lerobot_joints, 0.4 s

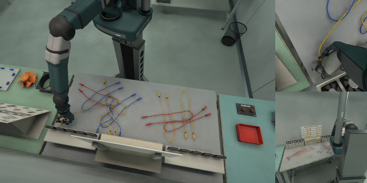R joints -2 77 71 7 -136, 733 -11 45, 74 -39 -54, -29 55 -79, 2, tips 19 34 107, 19 56 108, 6 45 62. Torso joints 867. Base. Camera 683 533 943, -38 -22 -90, -48 88 -1
{"j1.pos": -2.0, "j2.pos": 76.9, "j3.pos": 70.7, "j4.pos": 7.4, "j5.pos": -136.0, "grip.pos": 2, "thumb_x.pos": 18.9, "thumb_y.pos": 33.9, "thumb_z.pos": 107.2, "index_x.pos": 18.9, "index_y.pos": 56.2, "index_z.pos": 108.0, "middle_x.pos": 6.4, "middle_y.pos": 45.4, "middle_z.pos": 61.9, "t1.pos": 867.3, "forward.pos": 0.0, "left.pos": 0.0, "turn_left.pos": 0.0}

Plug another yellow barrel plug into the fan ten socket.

{"j1.pos": -2.3, "j2.pos": 77.7, "j3.pos": 69.5, "j4.pos": 6.3, "j5.pos": -138.2, "grip.pos": 0, "thumb_x.pos": 19.5, "thumb_y.pos": 41.3, "thumb_z.pos": 103.8, "index_x.pos": 20.1, "index_y.pos": 49.4, "index_z.pos": 104.3, "middle_x.pos": 6.4, "middle_y.pos": 45.1, "middle_z.pos": 62.4, "t1.pos": 867.3, "forward.pos": 0.0, "left.pos": 0.0, "turn_left.pos": 0.0}
